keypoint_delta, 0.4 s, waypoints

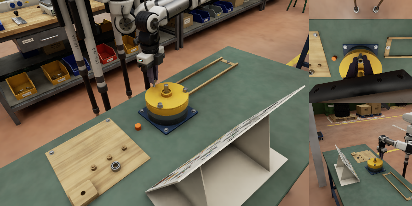R -40 458 719, 1 100 -1, 61 0 80, 16. Base. Camera 591, -5 63 78, 100 8 0

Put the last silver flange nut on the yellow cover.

R500516499505500509495500495 B500500500
